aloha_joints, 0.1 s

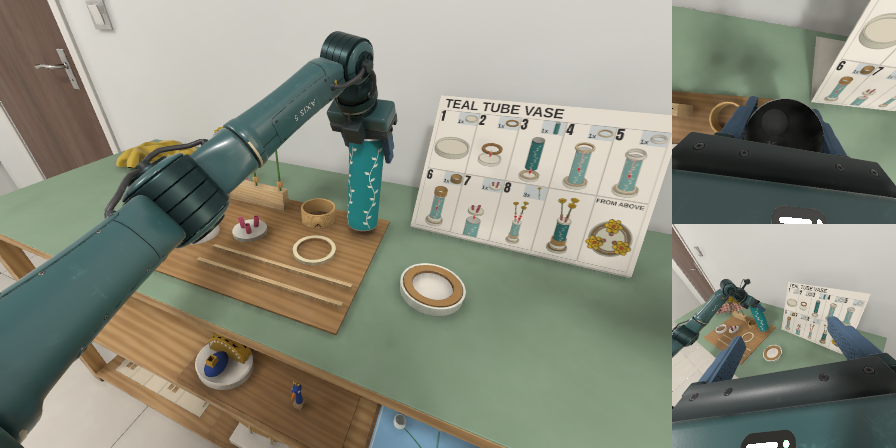R joints 30 92 36 118 -65 72 12, 341 -310 456, 83 48 -29, 51 -86 5, 110. L joints 88 10 -53 49 -127 84 16, 706 101 185, 51 -14 -85, -27 -96 0, 67. Torso joints 249. Base. Head 14 34. Camera 115 22 415, 80 20 -56, 25 -97 0
[1.529, 0.166, -0.929, 0.860, -2.209, 1.472, 0.274, 0.61, 0.517, 1.602, 0.625, 2.062, -1.136, 1.251, 0.201, 1.00, 0.249, 0.000, 0.000, 0.000, 0.251, 0.600]

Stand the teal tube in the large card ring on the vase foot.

[1.491, 0.170, -0.898, 1.022, -2.208, 1.542, 0.304, 0.56, 0.519, 1.590, 0.626, 2.069, -1.143, 1.257, 0.204, 1.00, 0.252, 0.000, 0.000, 0.000, 0.250, 0.600]
